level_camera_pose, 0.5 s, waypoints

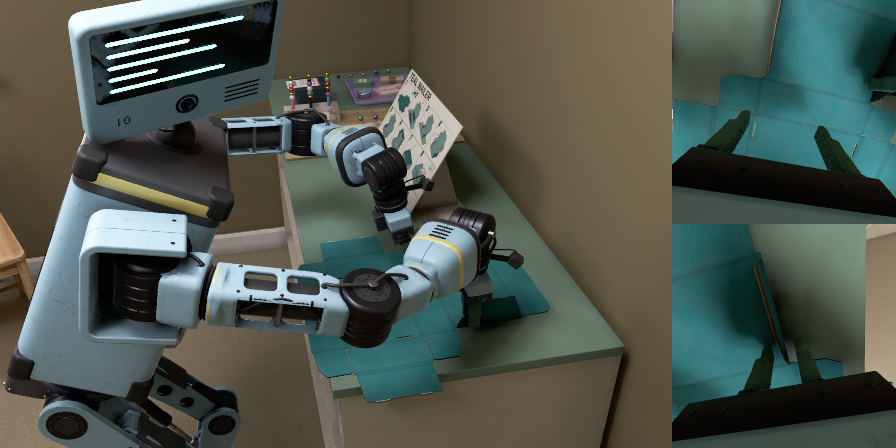R 231 890 1062, 6 100 0, 16 0 -99, 30. L 109 830 1213, 20 98 3, 18 -1 -98, 90. Base. Camera 918, -2 53 85, 100 5 0
R558722515506600500516500401030 L527707553520598503518499402090 B500500500

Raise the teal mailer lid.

R558723515505600501517500401003 L508722540535593506518500402090
